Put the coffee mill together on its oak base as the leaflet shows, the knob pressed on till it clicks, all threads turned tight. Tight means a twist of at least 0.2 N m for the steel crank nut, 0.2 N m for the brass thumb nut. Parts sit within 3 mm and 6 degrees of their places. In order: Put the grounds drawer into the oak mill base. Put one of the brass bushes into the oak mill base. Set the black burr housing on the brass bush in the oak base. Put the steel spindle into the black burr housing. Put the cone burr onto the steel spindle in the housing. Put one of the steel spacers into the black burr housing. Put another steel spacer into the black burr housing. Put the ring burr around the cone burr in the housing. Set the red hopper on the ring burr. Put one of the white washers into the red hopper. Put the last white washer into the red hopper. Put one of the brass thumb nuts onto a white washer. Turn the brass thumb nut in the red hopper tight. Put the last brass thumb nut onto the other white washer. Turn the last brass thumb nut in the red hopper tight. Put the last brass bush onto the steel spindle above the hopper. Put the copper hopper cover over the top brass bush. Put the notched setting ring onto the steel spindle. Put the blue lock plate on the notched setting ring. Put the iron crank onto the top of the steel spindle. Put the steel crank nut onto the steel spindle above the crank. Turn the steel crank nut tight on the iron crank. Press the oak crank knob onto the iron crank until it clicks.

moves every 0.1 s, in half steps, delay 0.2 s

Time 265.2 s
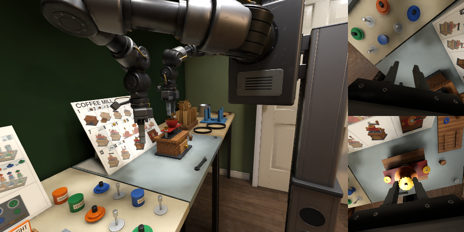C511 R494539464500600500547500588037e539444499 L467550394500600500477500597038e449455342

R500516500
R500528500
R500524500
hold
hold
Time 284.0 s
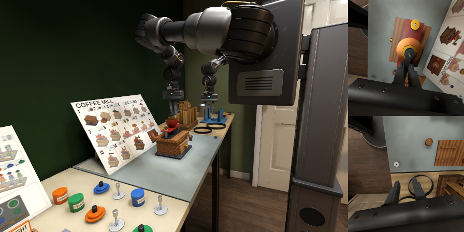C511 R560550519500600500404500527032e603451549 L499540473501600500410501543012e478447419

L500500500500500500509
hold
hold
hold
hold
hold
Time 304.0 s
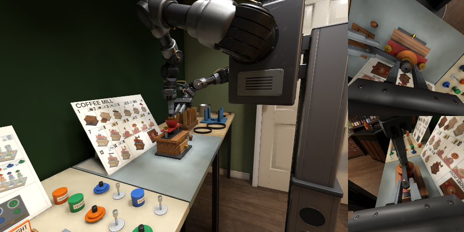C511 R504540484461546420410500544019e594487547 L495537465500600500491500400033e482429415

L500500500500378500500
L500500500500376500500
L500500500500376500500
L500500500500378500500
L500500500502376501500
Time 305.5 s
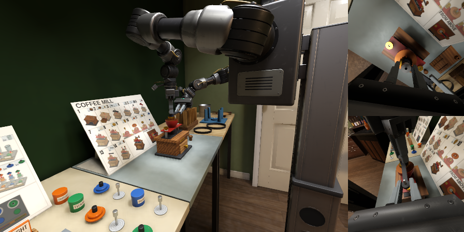C511 R504540484461546420410500544019e594487547 L495537465500600500491500600033e472445412

L500500500500378500500e500500500
L500500500500378500500e500500500
L500500500500378500500e498502499
L501500498500378500500e502498501
L500500500500376500500
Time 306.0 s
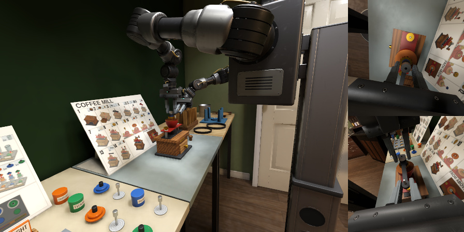C511 R504540484461546420410500544019e594487547 L495537465500600500407500537033e472445412

L500498500500384500483e496514500
L500500500501424498500
hold
L502500501500496500500
hold
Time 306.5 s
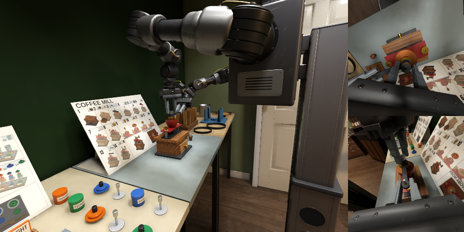C511 R504540484461546420410500544019e594487547 L495537465500600500413500451033e471447412

hold
L500498500500508500500
L500500500500550500500
L501500498500594500500e507478500
L501500498500616500500
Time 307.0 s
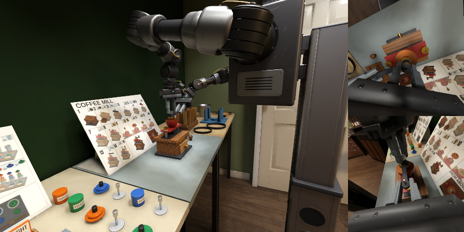C511 R504540484461546420410500544019e594487547 L495537465500600500410500456024e471447412

L501500498500622500500
L500500500500624500500e514472504
L500500500500622500500
L500500500500624500500
L500500500500622500500
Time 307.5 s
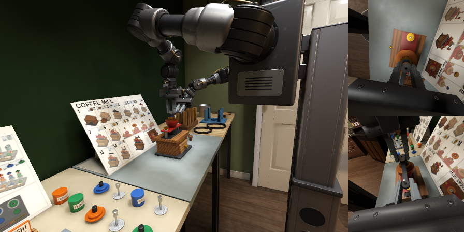C511 R504540484461546420410500544019e594487547 L495537465500600500417500556024e474441412

L500500500500624500500e519470504
L500500500502622501500
L500500500502624501500
L500500500502624501500e522474506
L499500502500622500500
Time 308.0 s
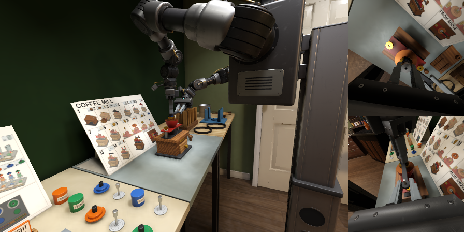C511 R504540484461546420410500544019e594487547 L495537465500600500513500599024e478435414

L499500502500622500500e514484504
L499500502500622500500
L499500502502624501500e497500498
L500500500503624499500
L500500500501624498500e495504497
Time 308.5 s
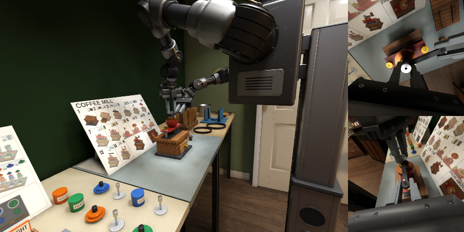C511 R504540484461546420410500544019e594487547 L495537465500600499595500533024e483429415

L502500501500622500500
L502500501500624500500e500502500
L502500501500624500500e496504500
L502500501500624500500e496504500
L500500500500622500500e497502498
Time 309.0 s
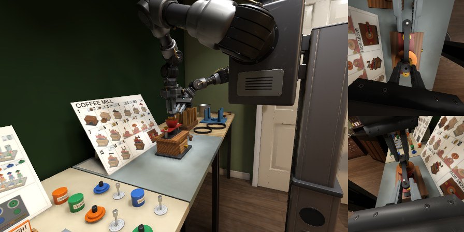C511 R504540484461546420410500544019e594487547 L495537465500600500571500429024e483429415

L502500501500624500500
L502500501500622500500
L502500501500614500500
L500500500500576500500
hold
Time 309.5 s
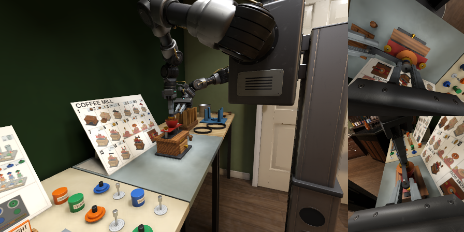C511 R504540484461546420410500544019e594487547 L495537465500600500469500405024e484428415

hold
hold
L500500500500500500510
L500500500500500500508
hold
hold
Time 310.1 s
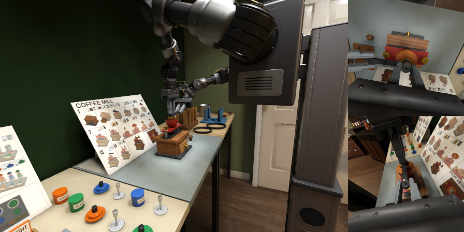C511 R504540484461546420410500544019e594487547 L495537465500600500449500414024e486427416

L500500500500474500500
L500500500500426500500
L500500500500392500500
L500500500502378501500
L500500500502378501500
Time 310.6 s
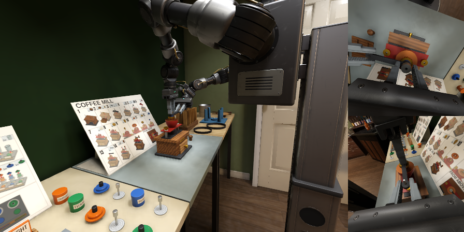C511 R504540484461546420410500544019e594487547 L495537465500600500470500405032e484428416

L500500500500378500500
L502500501500376500500
L500500500500378500500
L500498500500376500500
L500500500500378500500e486522496
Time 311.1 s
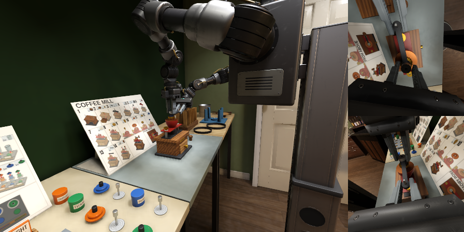C511 R504540484461546420410500544019e594487547 L495537465500600500571500430032e478435414

L503500499500378500500
L503500499500376500500
L500500500500376500500
L499500502499378502500
L500500500499378502500e496516502
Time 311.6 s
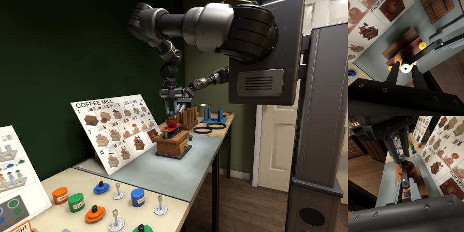C511 R504540484461546420410500544019e594487547 L495537465501600500595500533032e473442413

L501500498500378500500e500498500
L503500499500378500500
L501500498500378500500e502498501
L500500500500378500500
L500498500500376500500e501494498
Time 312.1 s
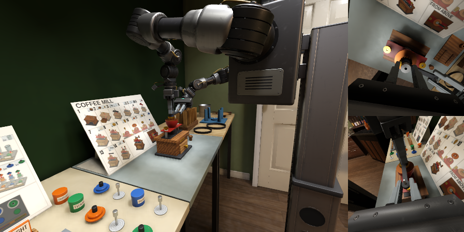C511 R504540484461546420410500544019e594487547 L495537465500600500513500599032e472446412

L500500500500376500500e502498501
L500500500500376500500e502498501
L501500498500378500500e500500500
L500500500500378500500e500498500
L500500500500376500500e502498501
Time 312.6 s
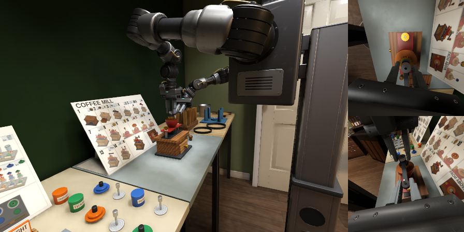C511 R504540484461546420410500544019e594487547 L495537465500600500417500556032e472445412

L500500500500376500500
L501500498500404500483
L500500500500452500500
L500500500500486500500
hold
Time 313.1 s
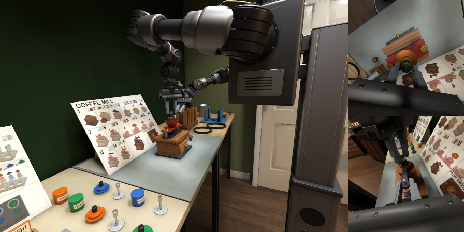C511 R504540484461546420410500544019e594487547 L495537465500600500410500457029e471447412

L502498501500528500500e504488500
L502498501500574500500
L502500501500610500500
L502500501500622500500e511472502
L500500500500624500500
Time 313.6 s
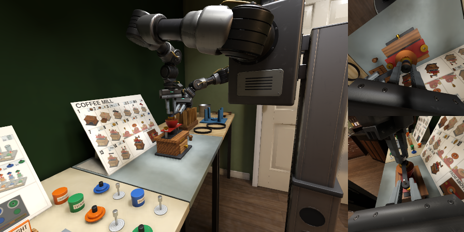C511 R504540484461546420410500544019e594487547 L495537465500600500404500473024e472446412

L500500500500624500500
L500500500500624500500e515472502
L500500500500624500500
L500500500500622500500
L500500500500622500500e519472504
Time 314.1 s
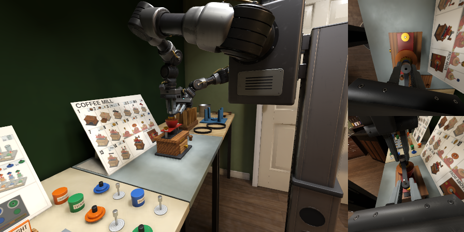C511 R504540484461546420410500544019e594487547 L495537465500600500432501574024e475439413

L500500500500624500500
L502500501502624501500
L500500500501622498500e520474505
L500500500501622498500e512482503
L500500500500624500500
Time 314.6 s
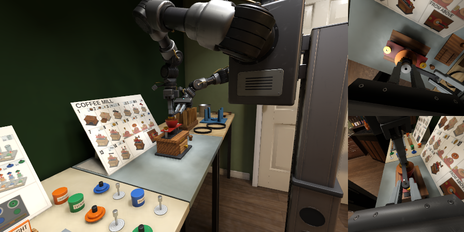C511 R504540484461546420410500544019e594487547 L495537465500600499536501593024e480433414

L500500500500624500500e500500500
L500500500500622500500
L500500500501624498500e495504497
L500500500501622498500e495502497
L500500500500622500500e495504497
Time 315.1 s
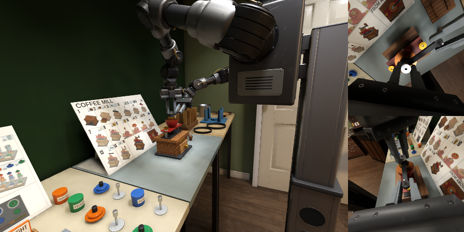C511 R504540484461546420410500544019e594487547 L495537465500600499600500509024e483430415

L500500500500622500500e497504498
L500500500500624500500e498502499
L500500500500624500500e500498500
L500500500500624500500e502498501
L500500500500624500500
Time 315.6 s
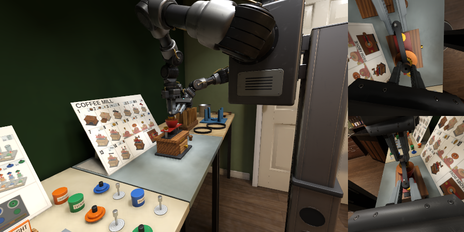C511 R504540484461546420410500544019e594487547 L495537465500600500553500415024e482430415

L500500500498624499500
L500500500500598500500
L500500500500550500500
hold
hold
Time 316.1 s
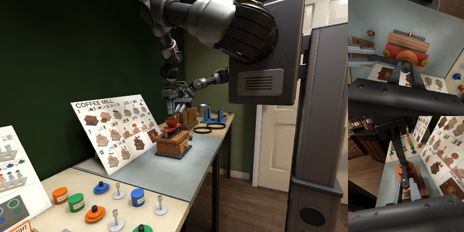C511 R504540484461546420410500544019e594487547 L495537465500600500453500412024e484427416

hold
L500500500500500500510
L500500500500500500508
hold
hold
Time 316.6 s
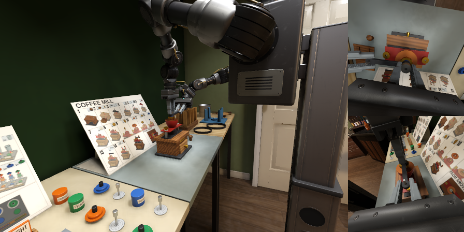C511 R504540484461546420410500544019e594487547 L495537465500600500448500415025e485427416

L502500501500474500500
L502500501500428500500
L500500500500396500500
L500500500500384500500
L500500500500382500500e482520494
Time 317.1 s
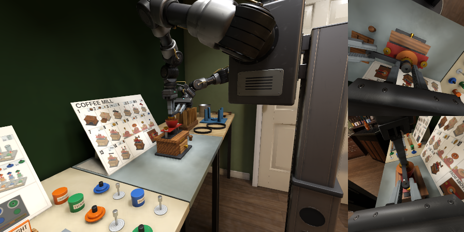C511 R504540484461546420410500544019e594487547 L495537465500600500478500402032e483429415

L501500498500380500500
L500498500500380500500
L500500500500380500500
L500500500500382500500
L501500498500382500500
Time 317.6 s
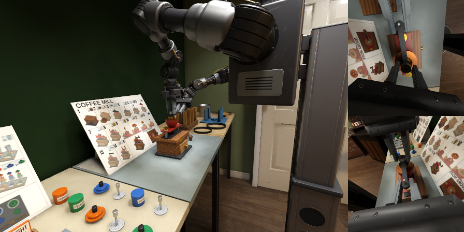C511 R504540484461546420410500544019e594487547 L495537465500600500575500434032e478435414

L500500500500382500500e489520498
L500500500500382500500
L502500501499382502500
L500500500500382500500
L500500500500380500500
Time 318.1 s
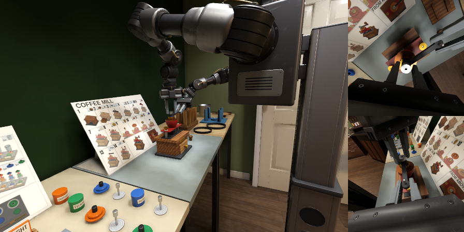C511 R504540484461546420410500544019e594487547 L495537465500600500594500534032e474441413

L501500498500380500500e494514499
L501500498500382500500e502496501
L502500501500382500500
L500500500500382500500e502498501
L500500500500382500500
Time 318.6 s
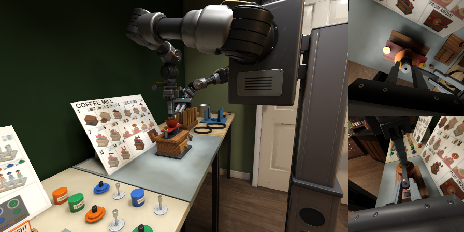C511 R504540484461546420410500544019e594487547 L495537465500600500515500599032e472445412

L500498500500382500500e503494502
L501500498500380500500e500498500
L501500498500406500483
L501502498500452500500
hold
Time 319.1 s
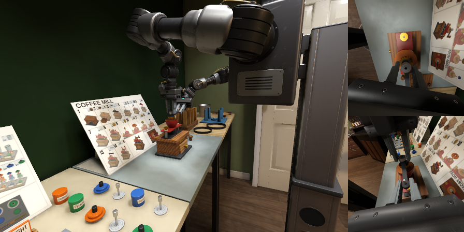C511 R504540484461546420410500544019e594487547 L495537465500600500422500562032e472445412

hold
L499498502500490500500
L500498500500472500500e502498501
L500498500500458500500e504488500
L500498500500456500500
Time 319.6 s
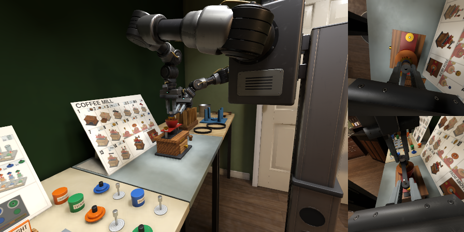C511 R504540484461546420410500544019e594487547 L495537465500600500412500547024e472447412

L500498500500466500500e499496497
hold
L500500500502496501500
L500504500
L500506500500526500500
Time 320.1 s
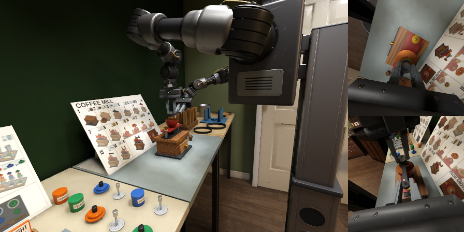C511 R504540484461546420410500544019e594487547 L495537465500600500402500522024e472446412

L500506500500572500500
L500506500500606500500
L500508500500618500500
L500508500500622500500
L500508500500622500500
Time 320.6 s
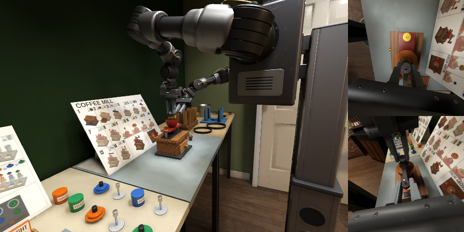C511 R504540484460546420410500544019e594487547 L495537465500600500427500568024e473444412

L500508500500624500500e515478506
L500508500500624500500e518474506
L500508500500622500500e518476506
L500508500500622500500e518478506
L500508500500624500500e518480509
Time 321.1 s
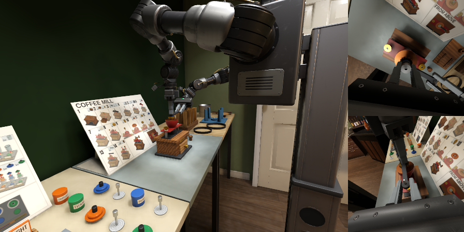C511 R504540484460546420410500544019e594487547 L495537465500600500526500597024e476438413

L500508500500622500500e519478507
L500508500500622500500e520482510
L500508500500622500500e515486506
L500508500500622500500e502498501
L500508500500622500500e497504501
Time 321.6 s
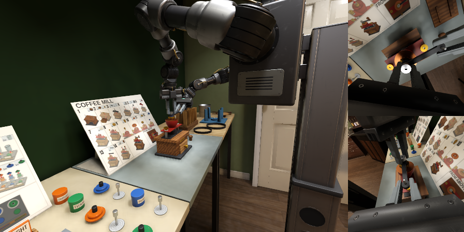C511 R504540484460546420410500544019e594487547 L495537465500600500598500522024e481431415

L500508500501624498500e494508499
L500508500500622500500e501504503
L500508500500622500500e497506501
L500508500500620500500e497506501
L500508500498620499500e497506501
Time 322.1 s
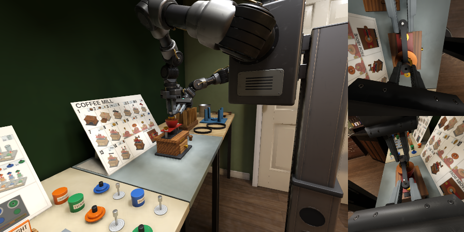C511 R504540484461546420410500544019e594487547 L495538465499600500565500424024e482430415

L500508500498622499500
L500508500500622500500
L500508500500624500500
L500508500500596500500
L500508500500550500500
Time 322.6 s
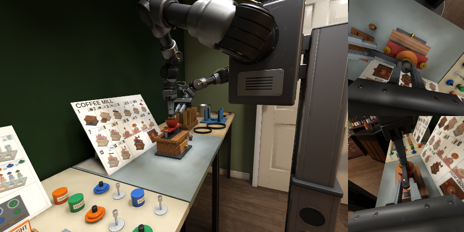C511 R504540484461546420410500544019e594487547 L495538465500600500464500407024e483429415

L500508500500516500500
hold
hold
L500504500
L500500500500500500510
L500500500500500500508
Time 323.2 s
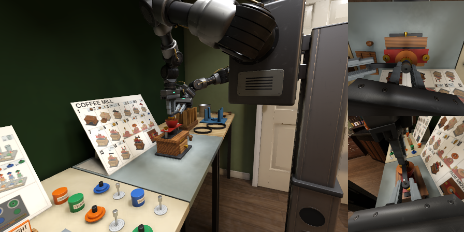C511 R504540484461546420410500544019e594487547 L495538465500600500436500423024e486427416

hold
hold
L501500498500492500500
L500500500500452500500
L500500500500406500500
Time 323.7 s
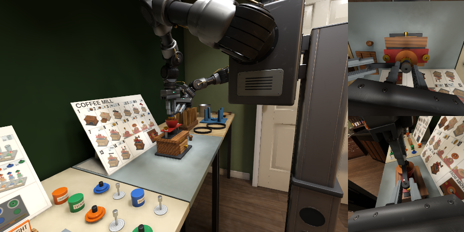C511 R504540484461546420410500544019e594487547 L495538465500600500436500423032e486427416

L500500500500382500500
L500500500500378500500
L500500500500378500500e481520493
L500500500500378500500
L502500501502378501500
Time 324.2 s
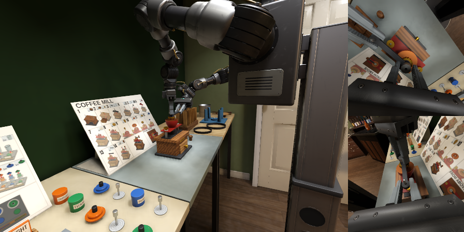C511 R504540484461546420410500544019e594487547 L495538465500600500519500402032e481431415

L500500500502376501500
L500500500500376500500
L500500500500378500500
L501500498500378500500e488522497
L500500500500378500500
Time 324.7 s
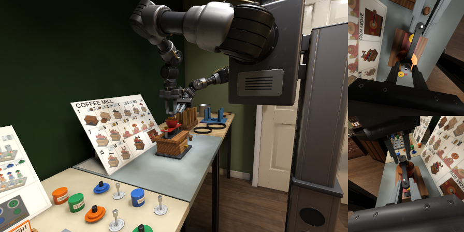C511 R504540484461546420410500544019e594487547 L495537465500600500596500473032e476438413

L500500500500378500500
L500500500500376500500
L500500500500376500500
L500500500500376500500e499504502
L501500498500378500500
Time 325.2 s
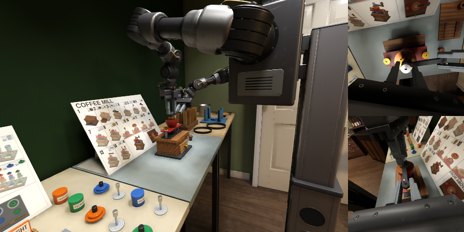C511 R504540484461546420410500544019e594487547 L495537465500600500567500574032e472445412

L503500499500376500500e503494502
L503502499500378500500e502498501
L500498500500378500500e502500501
L500500500500378500500e500500500
L500500500500378500500
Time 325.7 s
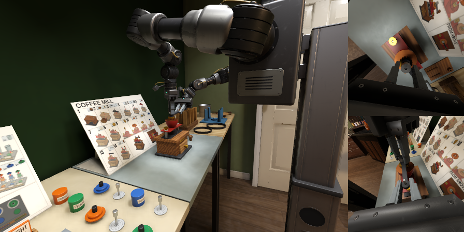C511 R504540484461546420410500544019e594487547 L495538465500600500464500593032e472446412

L500500500500378500500e502496501
L500500500500376500500
L500498500500376500500e501494498
L501500498501386498483e501496498
L500500500500426500500
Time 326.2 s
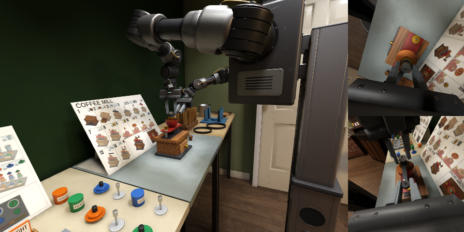C511 R504540484461546420410500544019e594487547 L495538465500600500400500510032e472446413

L500500500500470500500
hold
hold
L500504500
L501506498500510500490
L501508498500550500500
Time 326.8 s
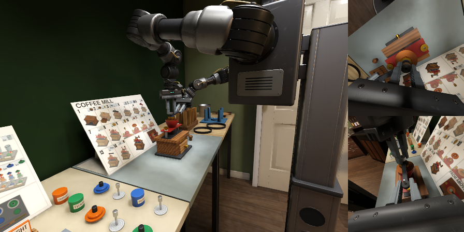C511 R504540484461546420410500544019e594487547 L495538465500600500406500466023e472446412

L500508500500594500500
L500508500500618500500e511478504
L500508500500626500500e515476506
L500508500500626500500e515476506
L500508500500626500500e515478506
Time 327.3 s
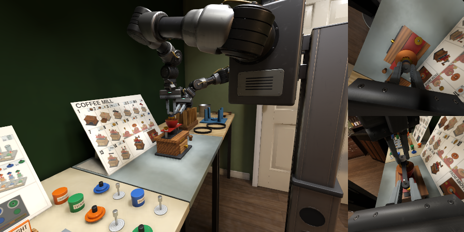C511 R504540484461546420410500544019e594487547 L495538465500600500402500520023e473443413

L498508499500626500500e516478507
L498508499500626500500e519476507
L500508500499624502500
L500508500499624502500
L498508499500624500500
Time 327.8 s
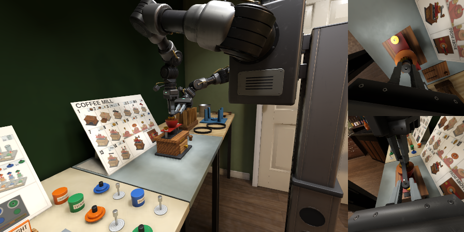C511 R504540484460546420410500545019e594487547 L495538465501600500475500597023e477436414

L497508501500624500500
L499508502500626500500e510492506
L500508500500626500500e507496504
L499508502500626500500e501502503
L499508502500624500500e497506501
